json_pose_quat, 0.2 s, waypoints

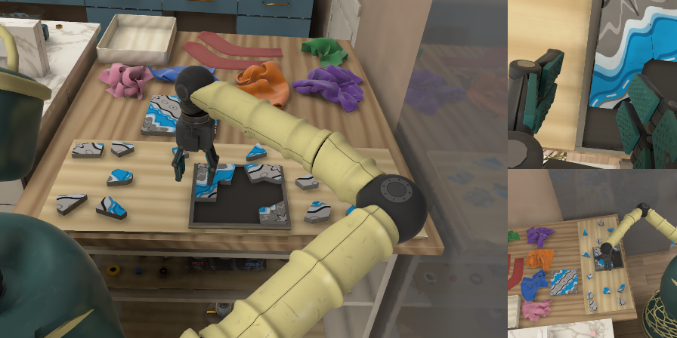R 594 166 894, -1 0 -100, 54 -84 0, 63. Base. Camera -63 -492 1615, 64 47 -60, 63 -77 6
{"arm": {"position": [0.594, 0.166, 0.894], "rotation": [0.001, -0.960, -0.279, 0.004], "gripper": 0.063}, "base": [0.000, 0.000, 0.000]}

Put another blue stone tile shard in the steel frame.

{"arm": {"position": [0.568, 0.279, 0.897], "rotation": [-0.002, -0.999, -0.037, 0.002]}}
